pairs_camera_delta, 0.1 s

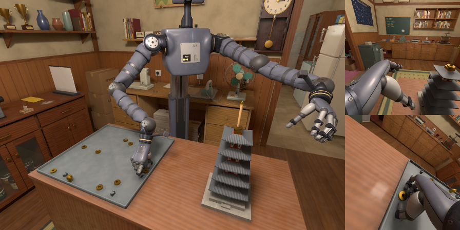R -123 268 798, 10 92 39, -39 39 -83, 23, tips 16 21 106, 16 73 107, 6 43 74, -10 41 65, -21 39 59. L 423 46 562, -66 74 11, -1 -16 99, 96, tips 15 12 123, 21 -106 124, 4 -106 125, -13 -107 122, -28 -104 102. Base. Camera 580, -1 -91 -42

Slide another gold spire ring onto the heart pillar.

R: position x=+0 y=+1 z=+1 rotation rx=+0.3 ry=+0.0 rz=+0.0 grip=-1 thumb thumb_x=+1 thumb_y=+2 thumb_z=+0 index index_x=+0 index_y=-2 index_z=+0 middle middle_x=+0 middle_y=+0 middle_z=+0 ring ring_x=+0 ring_y=+0 ring_z=+0 little little_x=+0 little_y=+0 little_z=+0 | L: position x=+0 y=+0 z=+0 | base forward=+0 left=+0 turn_left=+0.0
